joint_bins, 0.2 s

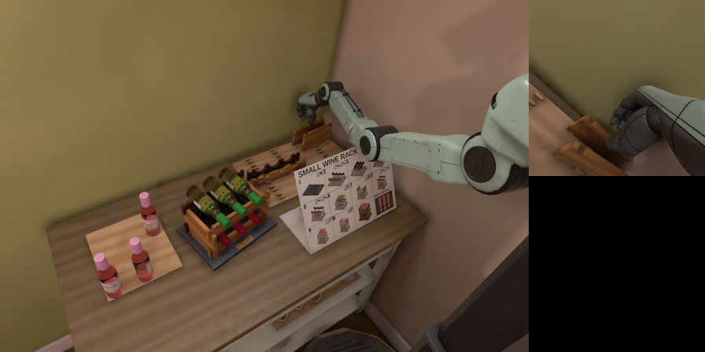R joints 1 50 42 2 -50 -23, 900 -6 133, 13 -19 -97, 96 29 7, 21, tips 19 36 149, 31 76 150, 8 76 150, -13 48 80. Torso joints 753. Base. Camera -248 585 1012, 67 -24 -70, -29 -96 6

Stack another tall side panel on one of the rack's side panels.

128 130 117 129 137 127 44 128 128 128 128 128 128 128 127 128 128 128 128 128 128 128 128
